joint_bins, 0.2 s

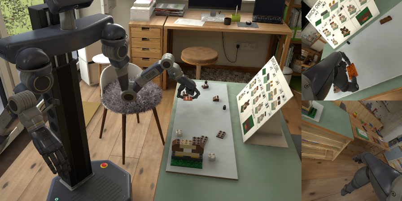R joints 99 47 -62 135 60 -100 11, 335 -329 895, 0 0 -100, 100 1 0, 96, tips 15 -12 123, 21 106 124, 4 106 125, -13 107 122, -28 104 102. L joints 89 21 -51 119 15 -94 8, 366 446 810, 0 0 -100, -81 -58 0, 26, tips 17 -19 107, 17 -76 108, 6 -44 63, -10 -42 56, -22 -42 51. Torso joints 472. Base. Camera 1083 -692 1601, -56 65 -51, 76 65 0

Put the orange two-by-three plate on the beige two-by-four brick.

128 128 128 128 128 128 128 255 128 128 128 128 128 128 128 128 128 128 128 128 128 128 128 104 142 125 130 146 122 128 29 128 128 128 128 128 128 128 128 128 128 127 127 128 128 128 128 128 128 128
